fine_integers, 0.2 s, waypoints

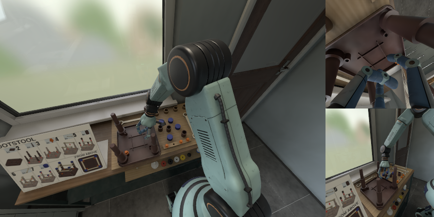R 400 193 123, -20 34 -92, -47 79 39, 41, tips 0 29 102, 25 14 147, -25 14 147. Base. Camera 44 187 743, 63 -19 -75, -29 -96 0
40049,19306,12274,7857,-28732,-5829,4121,0,2878,10239,2481,1427,14658,-2465,1412,14675,0,0,0

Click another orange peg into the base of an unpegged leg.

39929,14040,11874,7737,-28749,-5773,4064,0,2869,10246,2486,1439,14653,-2509,1450,14662,21,-4,1
